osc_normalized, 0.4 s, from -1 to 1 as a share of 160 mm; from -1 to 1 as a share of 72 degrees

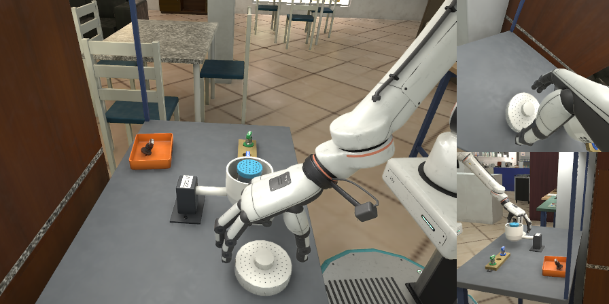R 584 180 58, 0 1 -100, 99 -12 0, 128, tips 21 -8 176, 34 140 178, 9 141 178, -14 57 94, -31 55 84. Base. Camera 700 584 563, -8 -83 -55, -100 8 3

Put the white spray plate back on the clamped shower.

[-0.003, -0.002, -0.169, 0.000, 0.000, 0.000, -0.74, 0.000, 0.048, 0.000, 0.000, -0.045, 0.000, 0.000, -0.042, 0.000, 0.000, 0.000, 0.000, 0.000, 0.000, 0.000, 0.000, 0.000, 0.000]
